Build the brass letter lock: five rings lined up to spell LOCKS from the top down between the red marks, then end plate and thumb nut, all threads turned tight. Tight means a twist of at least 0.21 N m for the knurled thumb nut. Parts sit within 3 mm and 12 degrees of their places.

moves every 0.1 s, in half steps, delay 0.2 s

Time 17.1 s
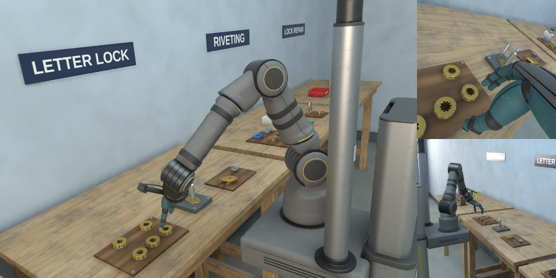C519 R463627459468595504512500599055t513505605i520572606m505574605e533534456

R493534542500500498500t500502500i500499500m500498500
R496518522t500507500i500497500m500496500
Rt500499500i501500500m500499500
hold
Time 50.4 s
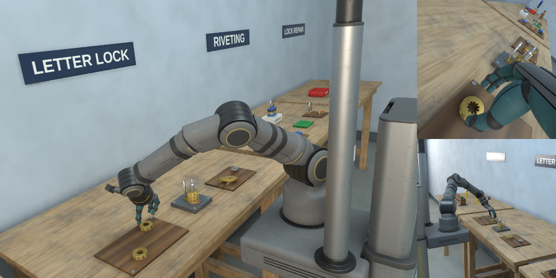C519 R444637479475596514547499588049t512508604i520570606m506569605e514556436

hold
R502512504
R504526506
R504536506
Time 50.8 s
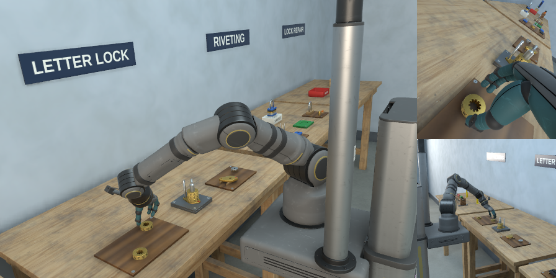C519 R444638478475596514546500589049t512508604i520570606m506569605e514556436

R502536506
R502526504
hold
hold
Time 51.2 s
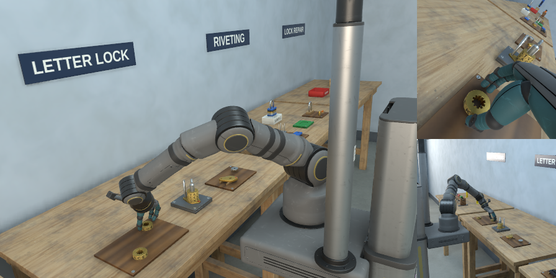C519 R444643479475596514547499588049t512508604i520570606m506569605e512559435

Rt500503500i500498500m500497500
Rt500505500i500496500m499495500
Rt500505500
Rt500505500i500495500m499495500
Rt500504500i500494500m500495500
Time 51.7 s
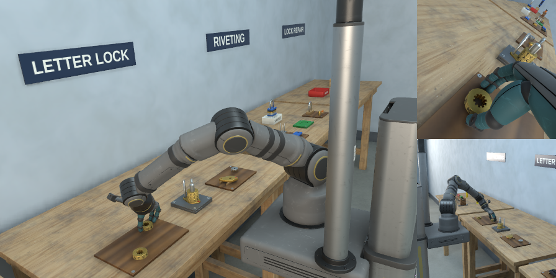C519 R444644479475596514547499588045t512510605i520569606m506568605e512559435

Rt500504500i500494500m500495500
Rt500504500i500494499m500495500
Rt500499500i500499499m500495500
Rt501503499i499497499m500499500
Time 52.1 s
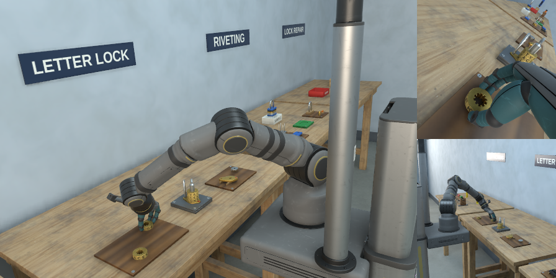C519 R444644479475596514547499588035t512515605i520563606m505563605e512559435

Rt501509498i499495499m500498499
Rt501515497i499493499m500496499
Rt501515498i499492499m500495499
hold
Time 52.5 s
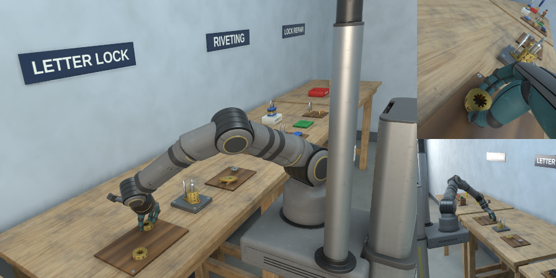C519 R444644479475596514547499589034t512515604i520562605m506562605e512559435

Rt501513498i499491499m499494499
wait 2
R500480502
R502458504500496502500
R515430517500488502500t501511498i499492498m500496499
R534414535500480500500t501509499i499493499m500497499
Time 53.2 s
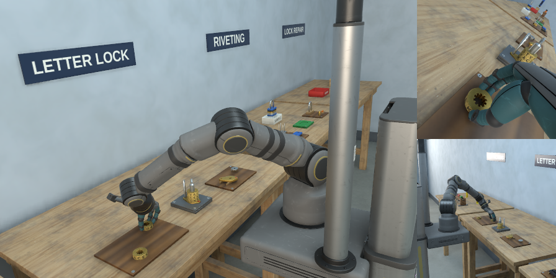C519 R444644479475596514546499589033t512516604i520562606m505562605e512559435

R556412558500472500500t501510498
R573420574500466500500t501512498i499492499m500496499
R584430582500464500500t501514497i499492498m500495498
R588438585502462498500
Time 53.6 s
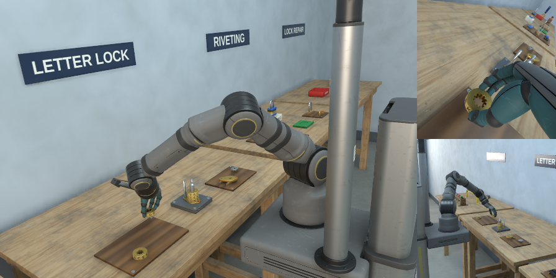C519 R448632483473596512538500592033t512515605i520562606m505561605e519549437

R590448587502462498500
R592458591502460498500
R594478591500462498500
R590496587500466498500
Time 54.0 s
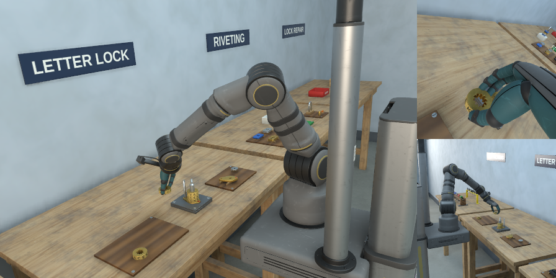C519 R461621496471596507518499598033t512516604i520561605m505561605e535535446

R577508574500472498500
R558512556500480500500
R537508537500488500500
hold
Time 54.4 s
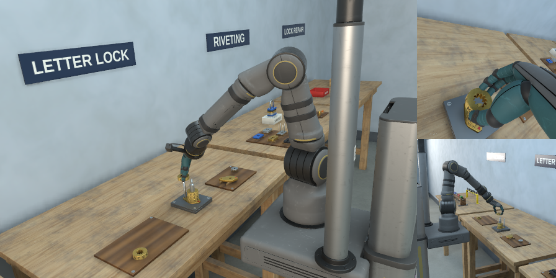C519 R475619510471596501498498600033t512516604i520561605m505561605e549528458

hold
R502500502
hold
hold
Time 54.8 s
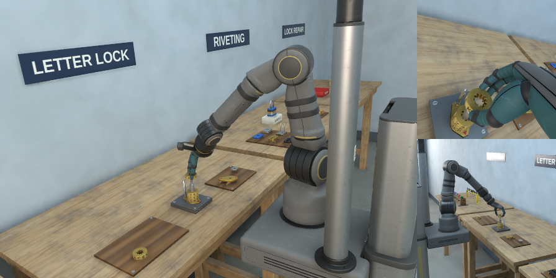C519 R480620515471596499493498600033t512516604i520561605m505561605e553528462

R500512502500498504500
R500526502502498506500
R500536502500498506500
R500538502500498504500
R500536502
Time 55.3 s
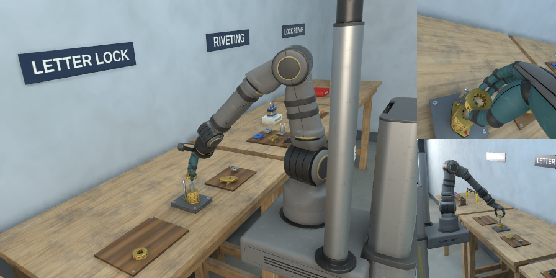C519 R480621515470595500492498600033t512516604i520561605m505561605e552528461

R500536502
R500540500
R500542500t501510498i500494499m500497499
R500530502t500504500i500498500m500499500
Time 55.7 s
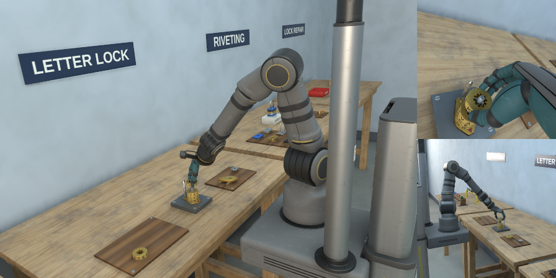C519 R480627515468595499492498600033t512516604i520561605m505561605e544530455

Rt500499500i500501500m500501500
R502504502t500499500i500501500m500501500
Rt500498500i500502500m500502500
Rt500498500i500503500m500503500
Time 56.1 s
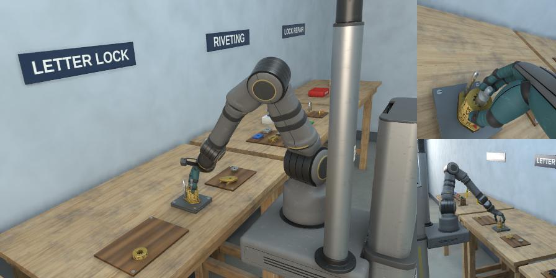C519 R479633515468595499492498600035t512515605i520562606m505562605e536534448

Rt500495500i499507500m500506500
Rt501495500
Rt501497500i500504500m500504501
hold
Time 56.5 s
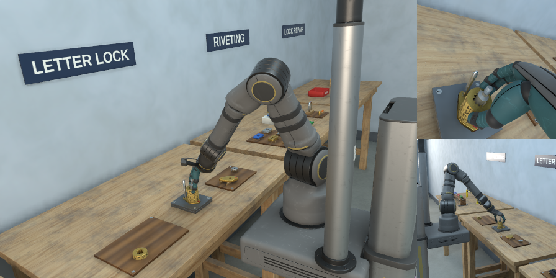C519 R480633515468595499492498600041t512512605i520566606m505565605e535534447

Rm500501500
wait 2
R502478502
R504454500
R504420496
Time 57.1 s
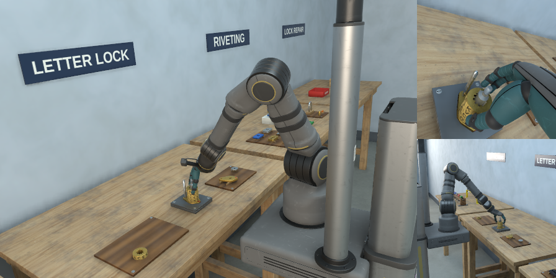C519 R480633515468595499492498600048t513509605i520570606m505569605e535534447

R503404486500498500500
R485420455498492498500
R466450423498486498500
R449484398498484498500
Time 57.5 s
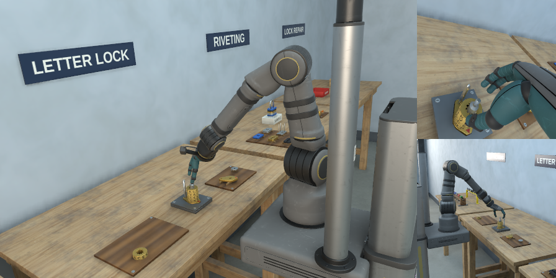C519 R480621513468595499491498600048t513509605i520570606m505569605e552528461

R440506385498482498500
R438520383498484498500
R438528383498484498500
R438532383500486498500
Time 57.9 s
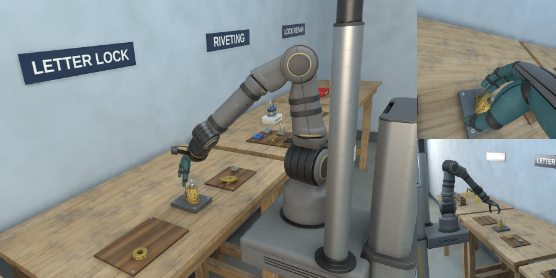C519 R473618497469595496482498598048t513509605i520570606m505569605e557527464

R440534383500486498500
R440534383498486500500
R440534383498486500500
R440534383498486500500
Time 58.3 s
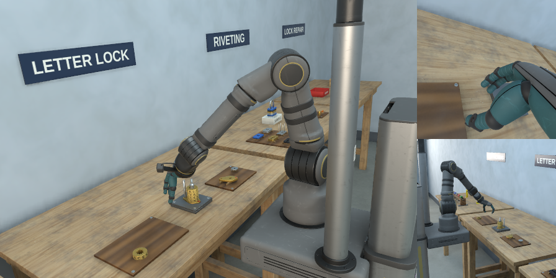C519 R463623478471595494475498597048t513509605i520570606m505569605e547529452

R440538385498486498500
R444546392498486498500
R449554402498486498500
R460552421
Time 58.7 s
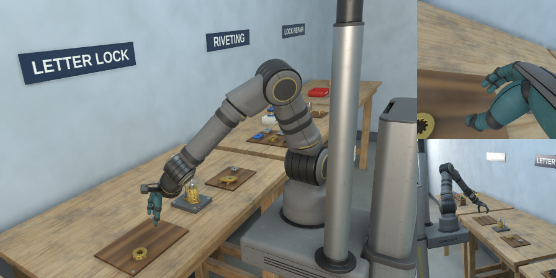C519 R453628459472596491467499595048t513509605i520570606m505569605e539534441

R470546442498492500500
R482530467
R491516485
hold
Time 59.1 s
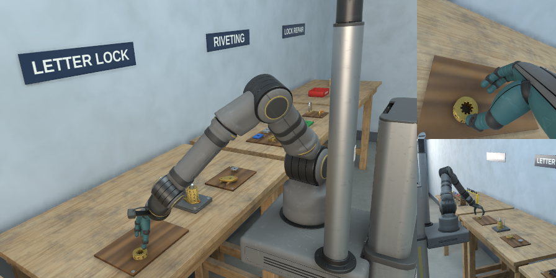C519 R447637446474596489462500593048t513509605i520570606m505569605e532541433

hold
hold
R498512504
R496524504
R496534504
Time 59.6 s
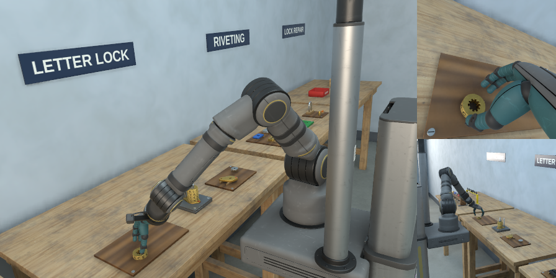C519 R446638445473596489462500592048t513509605i520570606m505569605e531543431

R498536504
R500526504
hold
R500504502
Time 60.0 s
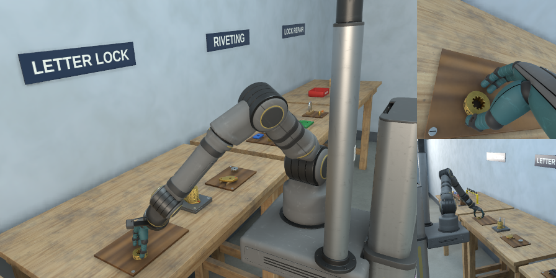C519 R446642445473596489462500592048t513509605i520570606m505569605e529545429

Rt500503500i500498500m500498501
Rt500505500i500496500m500495501
Rt500505500i500496500m500495500
Rt500505500i500495500m500495500
Rt500504500i500495500m500495500
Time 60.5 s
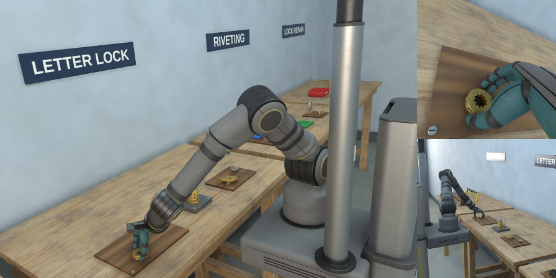C519 R446644445473596489462500592045t513511605i520568606m505568605e528546429

Rt500504500i500494500m500495500
Rt500499500i500496500m500495500
Rt500501500i500498500m500499500
Rt500507499i499497499m500498499
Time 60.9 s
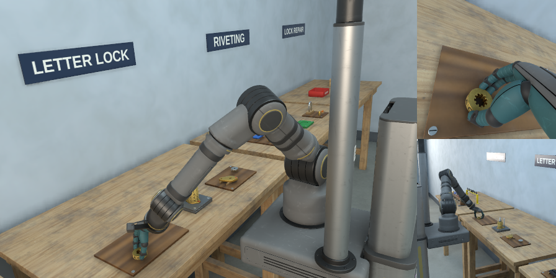C519 R445644445473596489462500592036t513515605i520563606m505564605e528547429

Rt501513498i499495499m500496499
Rt501515497i499493498m500494498
hold
Rt501514497i499491498m499493498
Rt501510498i499494499m500495499
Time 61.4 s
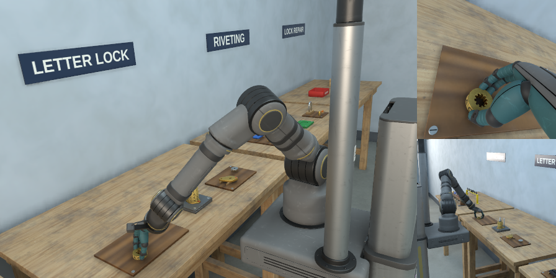C519 R445644445473596489462500592034t513516604i520562606m506563605e528547429

hold
hold
R500478502500502500500
R502454506500506500500
R512430527500516500500
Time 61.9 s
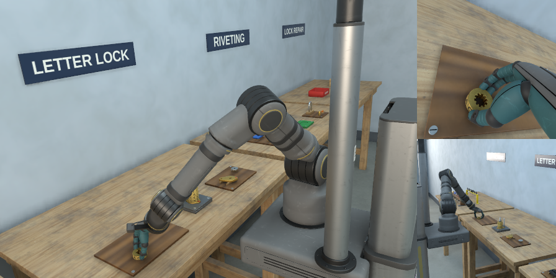C519 R445644445473596489462500592034t513516604i520562605m506562605e528547429

R526420552500526500500
R542426581500536500500t501512498i500493499
R553438602500542500500t501513498i500492499m499495499
R558450615500546500500t501515498m499494499
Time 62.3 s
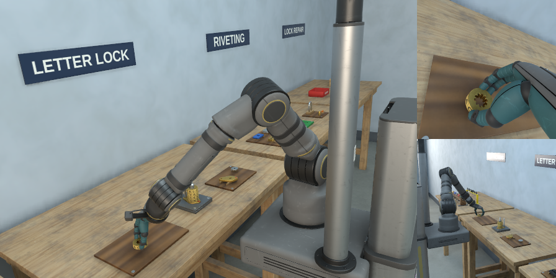C519 R447636448473596491468500595034t513516604i520562605m506562605e531542433

R560454619500546500500
R562456619502546500500t501514497
R562456619502548500500
R561458621502548500500
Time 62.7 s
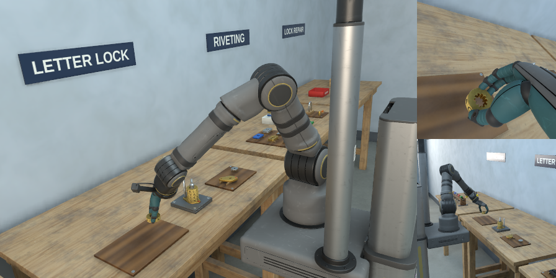C519 R455626465471596497491500600033t513516605i521562606m505562605e537536440

R561464621500548500500
R561474623500546500500
R563486623500546500500
R561498623502544500500e487504511
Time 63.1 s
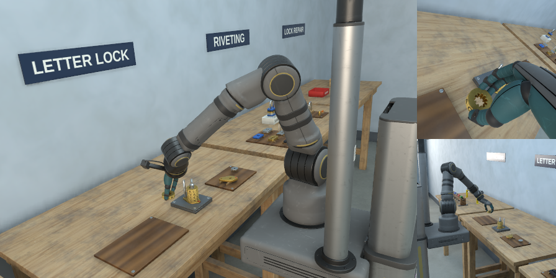C519 R465620485471595506518500598033t513516604i521562606m505562605e541532447

R558506617502540500500
R549510600502534500500
R538508577500526500500
R525506548500516500500
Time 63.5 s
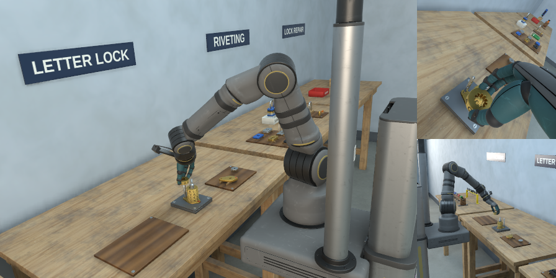C519 R474618504473595513541500591033t513516604i521562606m505562605e540532450

R512502525
hold
hold
hold
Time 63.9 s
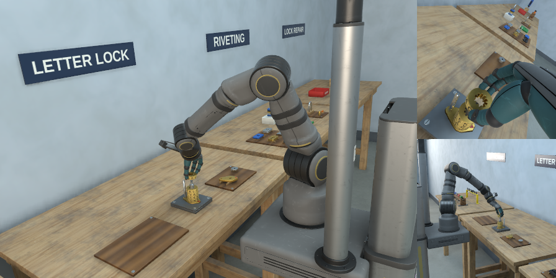C519 R479620514475595516551500586033t513516604i521562606m505562605e537533451

R500514500500500498500
R500528500500500496500
R500538500i498491498
R500540502500500496500
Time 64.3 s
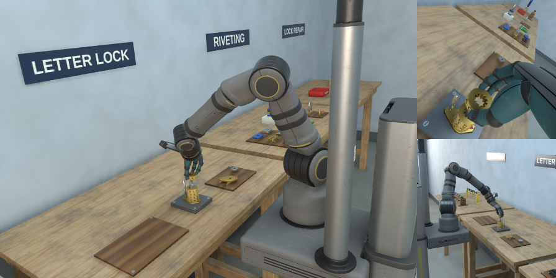C519 R479621514475595516551499586033t513516604i521562606m505562605e537533451

R502540502
R502538502t501511498i499493499m501495499
Rt500504500i500498500m500499500
Rt500499500i500501500m500501500
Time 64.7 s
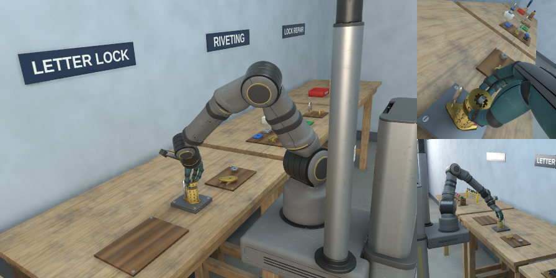C519 R479627514477596516551498586033t513516604i520562605m505562605e532536449

Rt500499500i500501500m500502500
Rt500499500i500502500m500502500
Rt500498500i500503500m500503500
Rt500495500i500506500m500505500
Rt500495500i500506500m500505500
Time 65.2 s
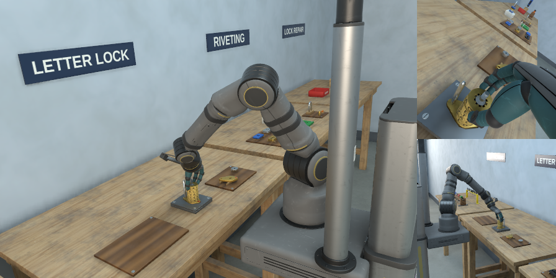C519 R479630514477596516551498586037t513514605i520564606m505564605e530537448

Ri500504500
hold
hold
hold
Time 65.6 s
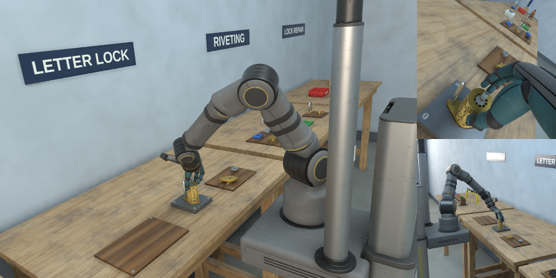C519 R479630514477596516551498586048t512509605i520570606m505569605e530537448

R500486502494500494500
R500472500489500485500
R500450502482500477500
R504438504478498468500t500498500i500502500m500503500
R517436519478490468500
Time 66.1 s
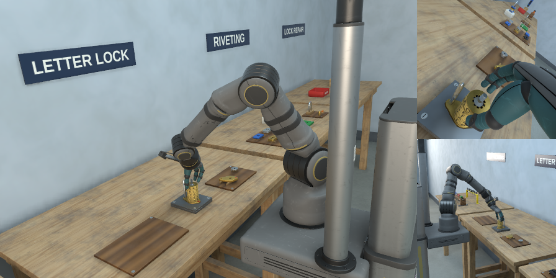C519 R479627514481597513551498586048t512509605i520570606m505570605e530537449

R532446534482478473500t500498500
R544464551487466481500t500496500i500504500m500503500
R548482562495458490500
R542496563498454496500t500496500i500504500m500504500
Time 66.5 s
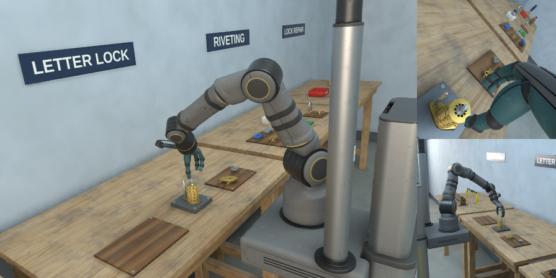C519 R483618517497600502545500589052t512507605i520572606m505572605e533535454

R532504558500452500500t500497500i500503500
R520508554500450500500t500497500i500503500m500503500
R514510551500450500500t500496500i500503500m500503500
R508512549500450500500
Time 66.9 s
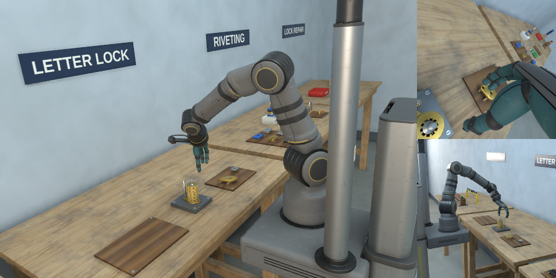C519 R489617527500600500521500598061t512503605i520577606m505576605e540531459

R505512546500450500500t500497500i500503500m500503500
R503512544502450500500
R503512544502450500500t500498500i500502500m500503500
R505514542500450502500
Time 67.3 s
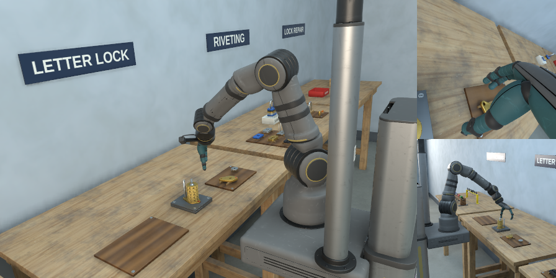C519 R490619534500600500493500600068t512499605i520580606m505579605e543530462

R505514540500450502500t501498500i500502500m500502500
R507512539500450502500
R511512537500450500500t500498500i500502500m500502500
R516512533500450500500m500502500
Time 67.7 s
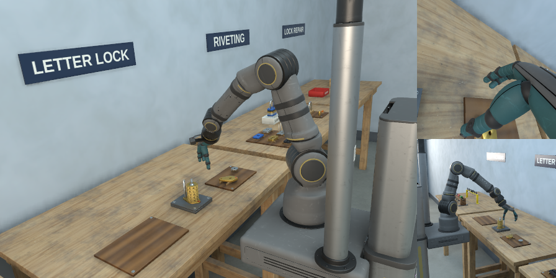C519 R491621541500600499466500594073t513496605i520582606m505582605e544530466

R520512532500450500500t500498500i500502500m500503500
R524512528502448500500
R526510522502448500500t500498500i500502500m500503500
R531510516502448502500
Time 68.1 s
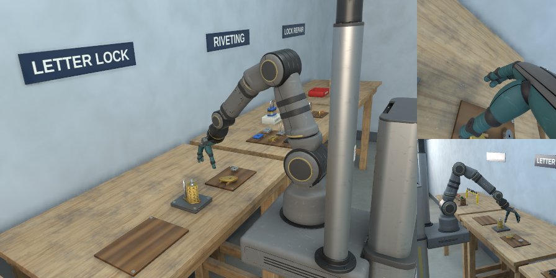C519 R493624546500600499442501581078t513494605i520585606m505585605e547531474

R533510512500450502500t500498499i500502499
R540510507500450502500m500501500
R544510503500448502500t500498500i500504499m500502500
R546512501500448502500
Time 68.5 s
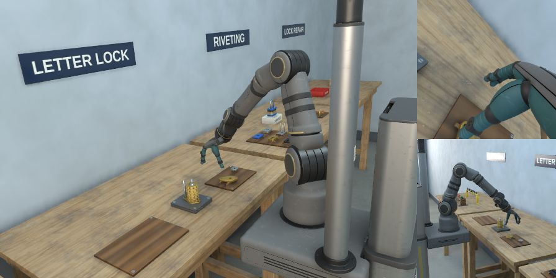C519 R498626548500600499421501562080t513492604i520585606m505587606e555531482

R546516501500448502500t500498500m500502500
R544522503500450500500
R542526507500450500500
R537532515500450500500
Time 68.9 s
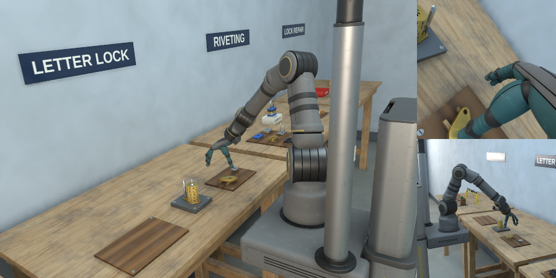C519 R505628548500600499407500537080t513490603i520588605m505589606e562533488

R533538518500452500500
R527538520500460500500
R519532517500470500500
R511522513500482500500
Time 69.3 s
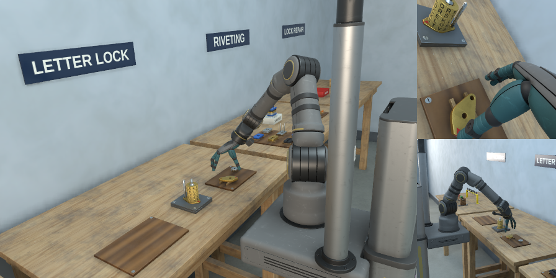C519 R511633550500600500401500511080t513490603i520588605m505589606e567538495

hold
R502504502
hold
hold
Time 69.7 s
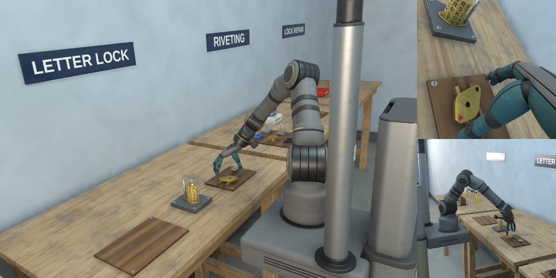C519 R513637552500600499400500500080t513490603i520588605m505589606e568542501

R496512496
R493526491
R491536491
R494538496
R496528498
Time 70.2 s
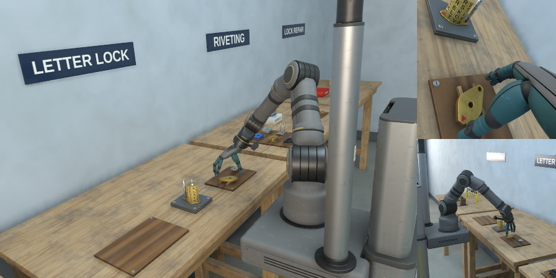C519 R513639551500600500400500500080t513490603i520588605m505589606e568542502

hold
hold
Rt500507502i500497501m500498500
Rt500509501i500495500m500496499
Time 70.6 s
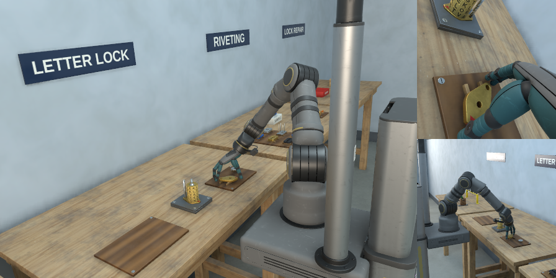C519 R512643551500600499400500500080t513490603i520588605m505589606e569545504

Rm500496500
Rt500505500i500498500m500495500
Rt500499500i500501499m500495500
Ri500507498m500495500
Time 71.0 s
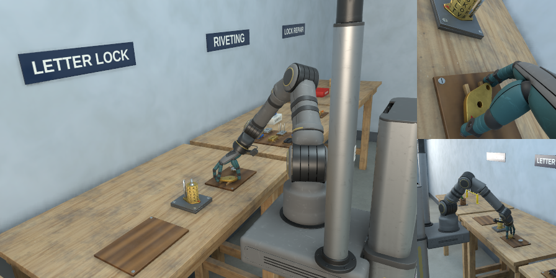C519 R512643551500600499400500500073t513498604i520581607m505585605e569545504

Ri500507498m500495500
Rm500495500
Rt500501500m500499500
Rt500506501i500499500m500499500
